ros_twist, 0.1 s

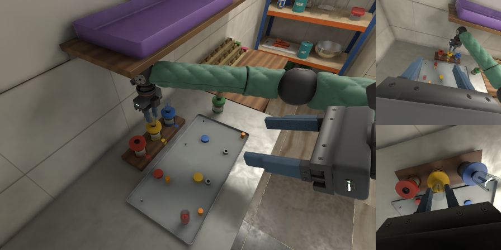R 1044 -178 152, 0 0 -100, 0 -100 0, 31. L 605 8 487, 88 -3 -47, -3 -100 1, 75. Base. Camera 599 232 725, 37 -57 -73, -84 -54 -1

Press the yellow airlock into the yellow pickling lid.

right_twist: {linear: {x: 0.000, y: 0.000, z: 0.000}, angular: {x: 0.00, y: 0.00, z: 0.00}}
right_gripper: {position: 0.044}
left_twist: {linear: {x: 0.000, y: 0.000, z: 0.000}, angular: {x: 0.00, y: 0.00, z: 0.00}}
left_gripper: {position: 0.075}
cmd_vel: {linear: {x: 0.000, y: 0.000}, angular: {z: 0.00}}
